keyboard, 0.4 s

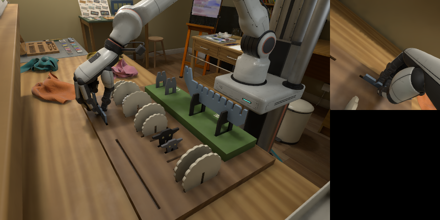R -214 355 588, -1 100 0, -85 0 -53, 3, tips 21 52 177, 34 76 179, 9 77 178, -14 57 94, -30 55 85. Camera 405, 1 52 85, 100 -3 0

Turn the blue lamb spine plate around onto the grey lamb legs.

> r3 x3 thumb 1 13 -5 index -2 -8 -2 middle -1 -7 -3 ring 0 -1 -6 little 1 1 -7
